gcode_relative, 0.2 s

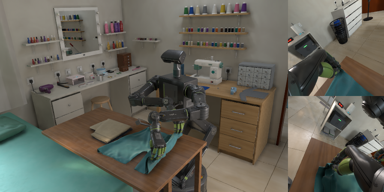R 254 252 862, 2 8 -100, 15 98 9, 0, tips 14 36 125, 23 50 126, 6 52 126, -13 47 122, -27 49 109. L 635 416 907, 27 0 -96, -27 -96 -8, 0, tips 13 -40 124, 23 -50 126, 3 -51 126, -12 -47 122, -28 -49 110. Base. Camera 1291 1234 1644, -57 -75 -34, -79 62 -5

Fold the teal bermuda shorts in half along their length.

T1 G91 G1 X2.4 Y-12.3 Z9.2 A-0.1 B0.1 C-0.4 S0.0
T2 G91 G1 X4.4 Y-18.7 Z13.2 A-0.8 B-0.5 C0.5 S0.0
